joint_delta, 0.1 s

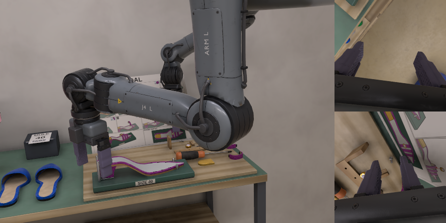R joints 56 28 -79 45 -65 -16 -111, 543 -309 75, -2 -1 -100, 53 -85 0, 37. L joints -7 -1 -1 109 13 -100 71, 395 239 152, 4 -6 -100, -99 13 -5, 94. Torso joints 665. Base. Camera -291 793 504, 60 -76 -25, -79 -61 -7

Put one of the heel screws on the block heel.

R500500500500500500500478 B500500500
